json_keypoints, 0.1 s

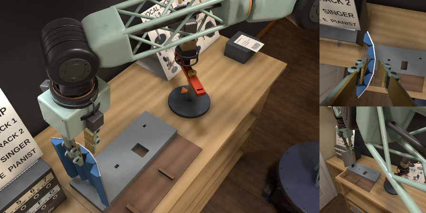R 944 643 1061, 14 -3 -99, -36 -93 -2, 34. Base. Camera 639 995 1711, 19 -64 -75, -96 -29 0
{"arm": {"points": [927.0, 647.3, 1180.2, 953.3, 668.3, 1062.0, 934.2, 618.2, 1061.0]}, "base": [0.0, 0.0, 0.000]}

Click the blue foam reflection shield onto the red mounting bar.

{"arm": {"points": [927.0, 647.3, 1180.2, 947.4, 653.0, 1061.6, 940.1, 633.6, 1061.2]}, "base": [0.1, 0.0, 0.000]}
